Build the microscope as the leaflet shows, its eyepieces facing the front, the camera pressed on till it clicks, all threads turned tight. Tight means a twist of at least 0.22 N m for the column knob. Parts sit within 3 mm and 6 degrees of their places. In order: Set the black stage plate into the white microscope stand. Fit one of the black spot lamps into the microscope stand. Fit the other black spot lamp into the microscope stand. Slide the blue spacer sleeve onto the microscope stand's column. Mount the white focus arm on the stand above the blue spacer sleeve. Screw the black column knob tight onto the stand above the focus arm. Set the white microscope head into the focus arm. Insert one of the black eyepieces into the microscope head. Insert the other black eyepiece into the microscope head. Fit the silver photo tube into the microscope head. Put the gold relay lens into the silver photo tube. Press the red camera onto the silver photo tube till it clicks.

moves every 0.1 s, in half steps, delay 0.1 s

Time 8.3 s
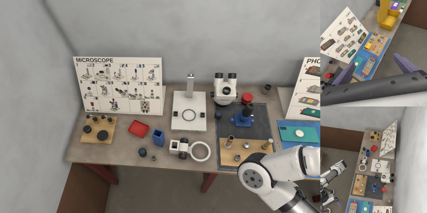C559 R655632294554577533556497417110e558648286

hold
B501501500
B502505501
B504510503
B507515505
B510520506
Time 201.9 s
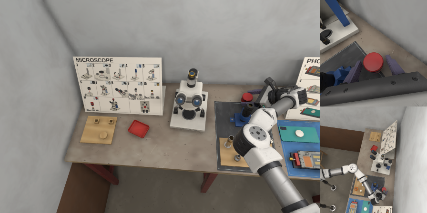C559 R589720394438566542556500583069e560655312

R500500500500500500460
R500500500500500500460
R500500500500500500490
R500500500500500500490
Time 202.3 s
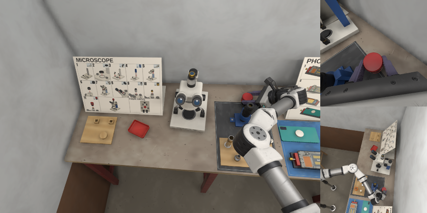C559 R589720394438566542557500582048e560655312

R500500500500500500490
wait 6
R497468500
R490432497500502500500
R476402491500506500500
R462392486500508500500
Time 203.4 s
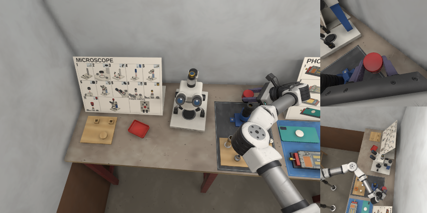C559 R587708393439566544558500581048e555648311

R450386483501510502500
R442388479500512503500
R436394475500514503500
R431398472501516502500
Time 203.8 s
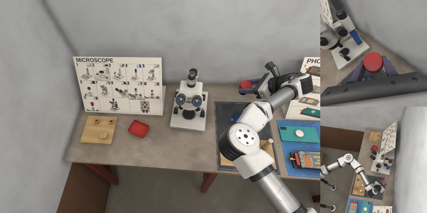C559 R575684389443566549565500576048e541633301

R426404468501516502500
R424408465500516500500
R420414463500516500500
R416416461500516500500
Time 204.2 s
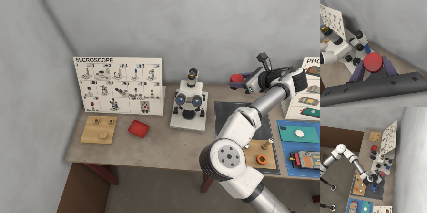C559 R559665382450565556574500567048e525623284

R413422460500518500500
R408428461498520501500
R402436463498520501500
R398444464500522500500
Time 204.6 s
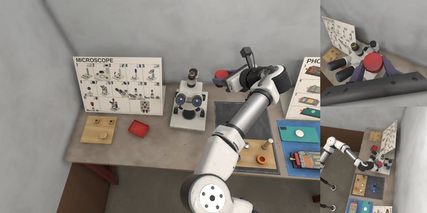C559 R539649373458566563583500555048e513618262

R398456467500524500500
R398466471499522498500
R413478478499520498500
R430486483500516500500
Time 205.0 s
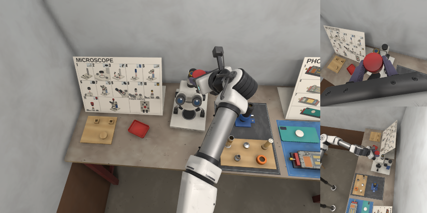C559 R518641367470566568591499541048e507623244

R449492488498512501500
R462496493498508501500
R480498497
hold
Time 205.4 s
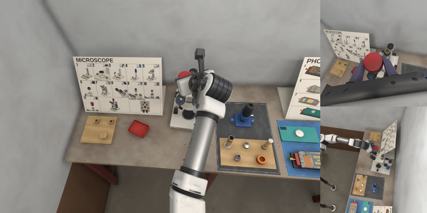C559 R510640366474567570594500535048e505625240

hold
hold
hold
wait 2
R509500518500502500500
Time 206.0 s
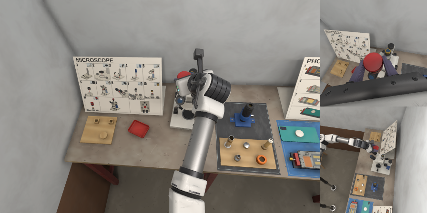C559 R510640366474567570594500535048e505625240

R519500538
R524500552
R526500555503500500500
R526500555
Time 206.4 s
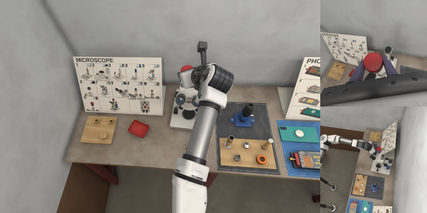C559 R515640376475567570594500534048e507624250

R524502552
R516510535
R509514518
R504510505
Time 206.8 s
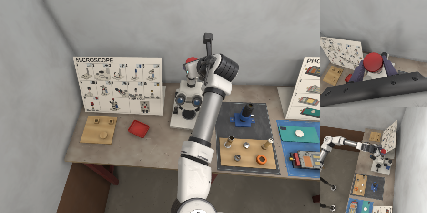C559 R518642383475566571594500534048e510625257

hold
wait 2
R500502500
R500504500
R500508500
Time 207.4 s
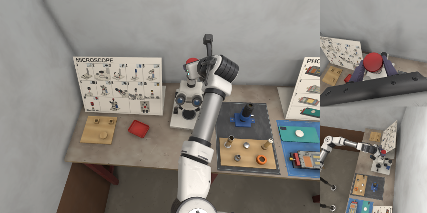C559 R519643384475566571594500534048e509625257

R500510500
R500510500
R500508500
R499508498
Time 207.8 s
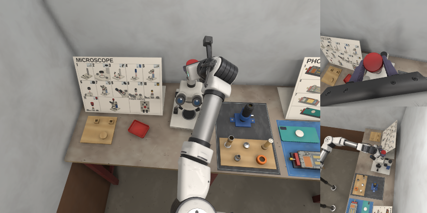C559 R519645384475566571594500534048e509626257

R499508498
R500510500
R500510500
R500510500
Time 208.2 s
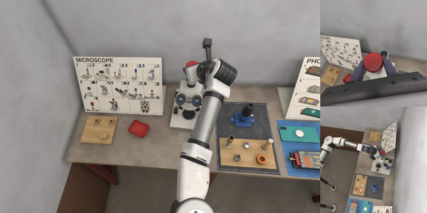C559 R519647384475566571594500534048e509627257

R500510500
R500508500
R500508500
R500508500
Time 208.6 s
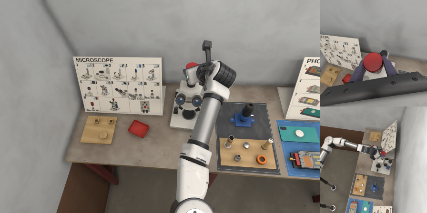C559 R519649384475566571594500534048e509628257

hold
hold
R500510500
R500512500
R500516500
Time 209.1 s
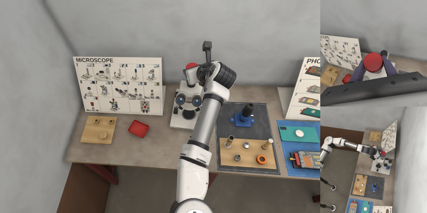C559 R519649384474565571594500534048e508629257

R500520500
R500524500
R498528501
R498532501
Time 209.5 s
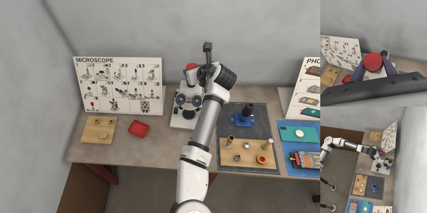C559 R519649383474564572594500534048e508629256

R498534501494500499500
R500538503
R500542503494500499500
R498504504500500500500
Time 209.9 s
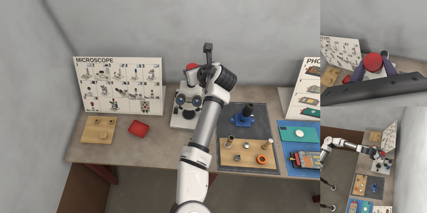C559 R519650383474563573594500534049e508630256

hold
hold
hold
hold
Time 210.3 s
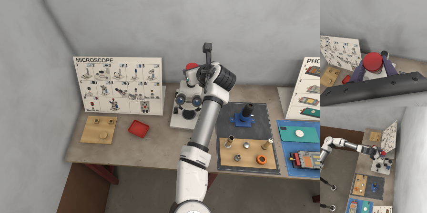C559 R519650384474563573594500534048e508630256

R500502500500500500515
hold
hold
hold
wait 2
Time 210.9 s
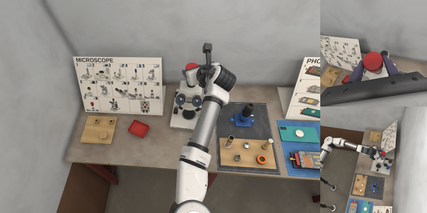C559 R518650384474563573594500534063e508630256

hold
hold
R504478492
R506456485
R509444478
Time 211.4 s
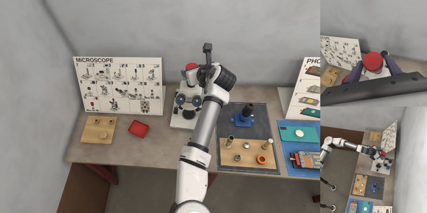C559 R519647383474563573594500534063e508627255

R509440476500500500503
R512438466
R518436457500500500514
R528444437
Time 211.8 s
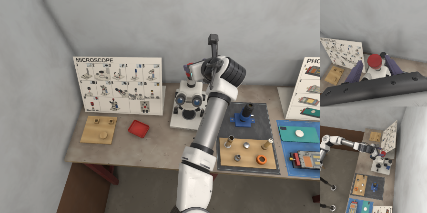C559 R521634376474563573594500534073e509621250

R534454422
R532464426500500500503
R526472441
R519482458
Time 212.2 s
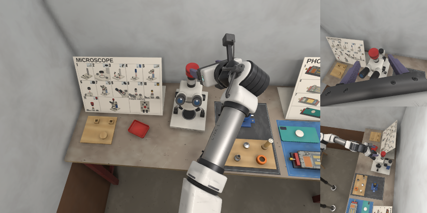C559 R528624361474563573594500534080e508616239

R512488473
R506494488
R502498496
hold
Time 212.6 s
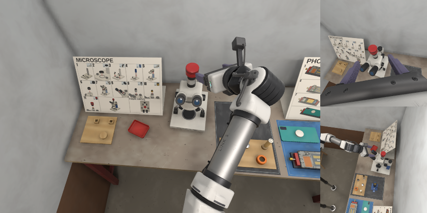C559 R530622356474563573594500534080e508615237

hold
hold
hold
hold
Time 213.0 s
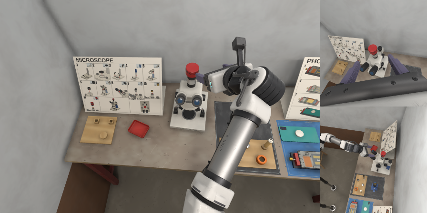C559 R530622356474563573594500534080e508615237

hold
hold
hold
hold
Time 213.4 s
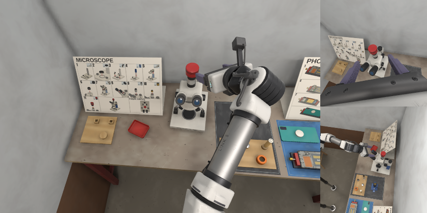C559 R530622356474563573594500534080e508615237

done
